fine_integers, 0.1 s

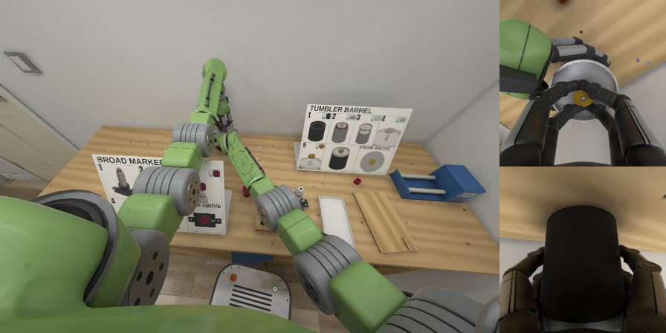R 704 284 62, 70 41 -58, -50 86 0, 102, tips 18 -60 148, 18 58 149, -18 57 150, -18 -59 149. L 707 284 128, 0 -1 -100, 48 88 -1, 0, tips 21 0 142, 18 -11 146, -18 -2 143, -18 9 146. Base. Camera 107 18 666, 58 13 -80, 22 -98 0
70406,28418,6160,-5787,21323,2912,10190,1842,-5979,14842,1842,5811,14878,-1842,5716,14971,-1842,-5912,14905,70691,28377,12808,-7739,-30446,98,0,2099,6,14197,1842,-1102,14575,-1842,-200,14310,-1842,907,14591,0,0,0

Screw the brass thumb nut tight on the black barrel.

70413,28274,6013,-5857,21281,2943,8708,1845,-3770,14944,1842,1610,14677,-1842,2869,15071,-1842,-2954,15057,70729,28568,12892,-8156,-30408,55,0,1799,806,14597,1842,-702,14475,-1842,-700,14510,-1842,607,14491,4,-13,0
